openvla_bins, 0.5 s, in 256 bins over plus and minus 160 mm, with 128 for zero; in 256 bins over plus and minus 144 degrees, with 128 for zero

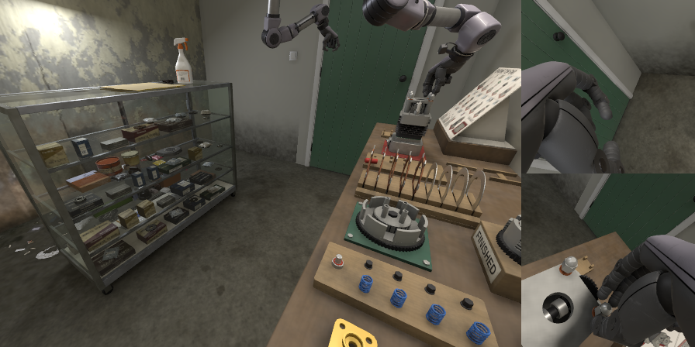R 661 -310 845, -1 89 46, 12 -46 88, 19, tips 15 30 125, 22 64 125, 5 64 125, -11 40 66, -27 38 60. L 426 -750 1340, -1 89 46, -94 14 -30, 13, tips 15 -27 109, 23 -66 110, 5 -43 74, -11 -40 66, -27 -37 59. Base. Camera 1143, 1 -89 -46

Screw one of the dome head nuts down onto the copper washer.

128 128 128 128 128 128 23 128 127 128 127 123 128 128 122 128 128 128 128 128 128 128 128 128 128 128 128 128 35 128 128 128 128 128 128 128 128 128 128 128 128 128 128 128 128 128 128
